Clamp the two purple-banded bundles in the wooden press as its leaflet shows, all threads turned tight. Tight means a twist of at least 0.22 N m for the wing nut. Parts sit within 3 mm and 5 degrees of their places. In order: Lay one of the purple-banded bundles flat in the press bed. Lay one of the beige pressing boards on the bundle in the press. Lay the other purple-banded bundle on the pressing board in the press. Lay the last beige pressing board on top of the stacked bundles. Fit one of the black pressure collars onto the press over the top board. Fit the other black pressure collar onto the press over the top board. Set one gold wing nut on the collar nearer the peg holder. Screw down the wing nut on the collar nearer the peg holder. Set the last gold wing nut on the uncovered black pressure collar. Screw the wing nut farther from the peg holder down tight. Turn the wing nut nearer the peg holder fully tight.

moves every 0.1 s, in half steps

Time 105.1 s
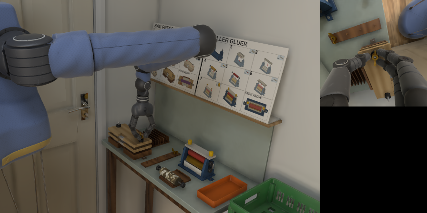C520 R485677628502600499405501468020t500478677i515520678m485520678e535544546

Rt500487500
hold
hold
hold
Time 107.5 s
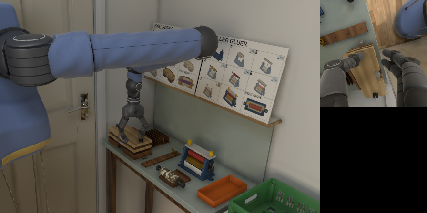C520 R472677620500600500405500468049t500462677i515533678m485533678e536545544

R465498546t500504500e476502548
R494498556t500504500e480502535
R522498551e490500518
R544502528
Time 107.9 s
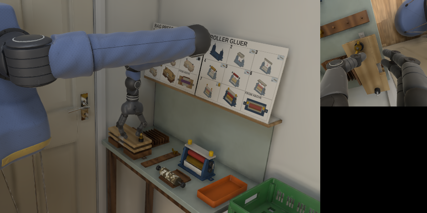C520 R471677629500600499405500468043t500468676i515533678m485533678e531545552

R556494506t500498500
R548500475t500497500
R531498455t500496500
R505498446
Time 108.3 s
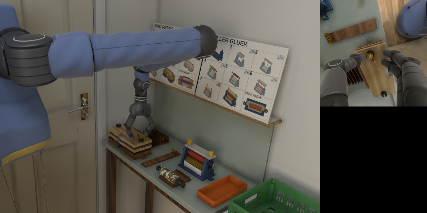C520 R482677626500600500405500468044t500466676i515533678m485533678e535544545

R479498448e514502472
R455498466
R443498490t500501500
R444498518t500502500
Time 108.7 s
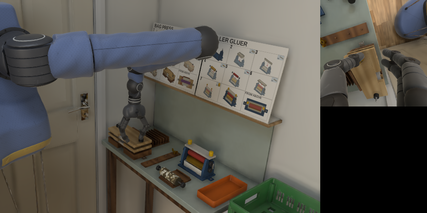C520 R473677619500600500405500468049t500462677i515533678m485533678e536545543

R457498540t500504500e476504548
R484498555e477500541
R511500555
R537500537
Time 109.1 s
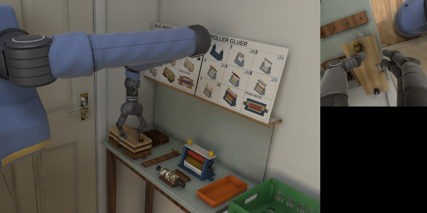C520 R472677629500600499405500468043t500468676i515533678m485533678e531545552

R552494516
R552498487
R539498462t500497501
R516498448e524498454
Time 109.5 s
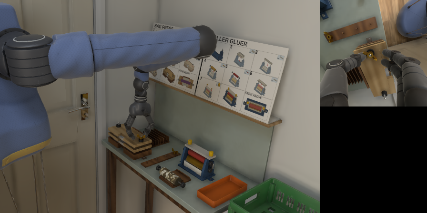C520 R482677626500600500405500468045t500466677i515533678m485533678e535545545

R489498445t500497500e517498465
R460498460e505502491
R443500480t500501499
R443496511
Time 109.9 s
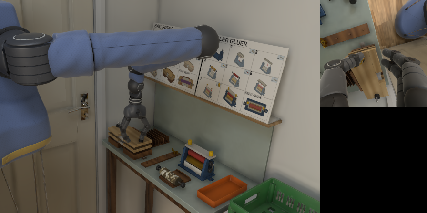C520 R474677619500600500405500468049t500462677i515533678m485533678e536544543

R451500532t500504499
R473498549t500505499
R499498555
R529498546e492500512
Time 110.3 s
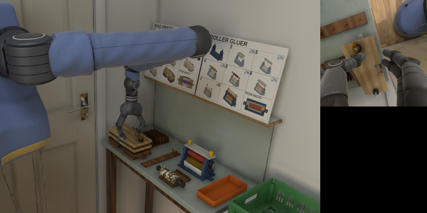C520 R471677629500600500405500468042t500468676i515533678m485533678e532546551

R547498528e504496493
R552498495t500497501e518498468
R543496472e523498459
R523500464t500496502
